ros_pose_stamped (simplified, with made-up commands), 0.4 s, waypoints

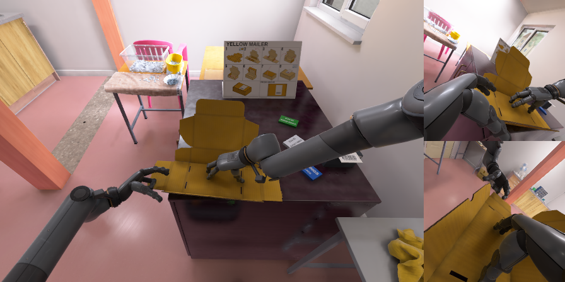R 522 -48 875, 7 3 -100, 20 98 5, 96, tips 16 -17 119, 29 107 123, 6 107 124, -13 40 67. L 471 172 910, -3 -96 -26, -100 3 1, 88, tips 17 6 123, 28 -97 124, 6 -100 124, -13 -40 67. Base. Head 0 46. Camera 128 0 1477, 70 0 -72, 0 -100 0
right_pose: {position: {x: 0.5221, y: -0.0484, z: 0.8749}, orientation: {x: 0.100, y: 0.994, z: 0.020, w: 0.034}}
right_gripper: {position: 0.0960}
right_thumb: {thumb_x: 0.0163, thumb_y: -0.0173, thumb_z: 0.1188}
right_index: {index_x: 0.0291, index_y: 0.1065, index_z: 0.1232}
right_middle: {middle_x: 0.0056, middle_y: 0.1073, middle_z: 0.1244}
right_ring: {ring_x: -0.0131, ring_y: 0.0405, ring_z: 0.0666}
left_pose: {position: {x: 0.4709, y: 0.1718, z: 0.9103}, orientation: {x: 0.554, y: -0.569, z: 0.421, w: 0.438}}
left_gripper: {position: 0.0884}
left_thumb: {thumb_x: 0.0166, thumb_y: 0.0064, thumb_z: 0.1229}
left_index: {index_x: 0.0282, index_y: -0.0972, index_z: 0.1243}
left_middle: {middle_x: 0.0056, middle_y: -0.0996, middle_z: 0.1244}
left_ring: {ring_x: -0.0131, ring_y: -0.0403, ring_z: 0.0667}
base: {forward: 0.0000, left: 0.0000, turn_left: 0.000}
head: {pan: 0.000, tilt: 0.801}

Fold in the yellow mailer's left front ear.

right_pose: {position: {x: 0.5230, y: -0.0510, z: 0.8677}, orientation: {x: 0.103, y: 0.994, z: 0.009, w: 0.031}}
right_thumb: {thumb_x: 0.0163, thumb_y: -0.0168, thumb_z: 0.1190}
right_index: {index_x: 0.0286, index_y: 0.1065, index_z: 0.1232}
right_middle: {middle_x: 0.0056, middle_y: 0.1036, middle_z: 0.1257}
right_ring: {ring_x: -0.0131, ring_y: 0.0405, ring_z: 0.0664}
left_pose: {position: {x: 0.5050, y: 0.1428, z: 0.9034}, orientation: {x: 0.531, y: -0.589, z: 0.407, w: 0.455}}
left_gripper: {position: 0.0829}
left_thumb: {thumb_x: 0.0164, thumb_y: 0.0050, thumb_z: 0.1233}
left_index: {index_x: 0.0280, index_y: -0.0935, index_z: 0.1245}
left_middle: {middle_x: 0.0056, middle_y: -0.0949, middle_z: 0.1243}
left_ring: {ring_x: -0.0130, ring_y: -0.0403, ring_z: 0.0666}
base: {forward: -0.0001, left: 0.0000, turn_left: -0.001}
